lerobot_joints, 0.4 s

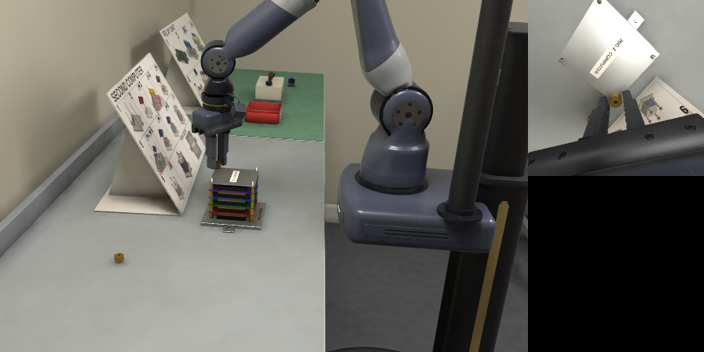R joints -8 30 100 0 50 42, 449 57 110, 0 0 -100, 56 83 0, 23. Torso joints 537. Base. Camera 263 1322 605, 6 -92 -38, -100 -8 4
{"j1.pos": -8.2, "j2.pos": 29.8, "j3.pos": 100.3, "j4.pos": 0.2, "j5.pos": 49.9, "j6.pos": 41.8, "grip.pos": 20, "t1.pos": 536.6, "forward.pos": 0.0, "left.pos": 0.0, "turn_left.pos": 0.0}

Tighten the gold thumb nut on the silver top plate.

{"j1.pos": -8.3, "j2.pos": 29.7, "j3.pos": 100.3, "j4.pos": 0.0, "j5.pos": 50.1, "j6.pos": -13.2, "grip.pos": 20, "t1.pos": 536.6, "forward.pos": 0.0, "left.pos": 0.1, "turn_left.pos": 0.0}
